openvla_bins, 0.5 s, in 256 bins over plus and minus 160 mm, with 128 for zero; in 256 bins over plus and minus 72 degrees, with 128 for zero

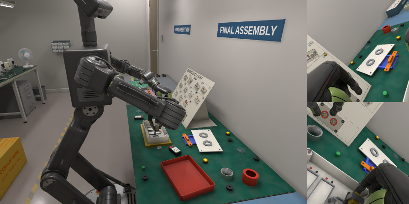R 17 134 1000, 1 93 36, 99 -7 15, 7, tips 15 32 124, 16 65 125, 6 45 64, -10 43 56, -22 41 52. L 80 21 1133, 21 97 11, -81 11 57, 7, tips 15 -31 125, 15 -62 125, 6 -44 74, -10 -40 66, -21 -39 60. Base. Camera 564, -1 -93 -37

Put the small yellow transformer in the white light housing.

125 154 138 128 128 127 0 128 128 128 128 128 128 128 128 128 128 128 128 128 128 128 127 128 128 128 128 128 18 128 128 128 128 128 128 128 128 128 128 128 128 128 128 128 128 128 128
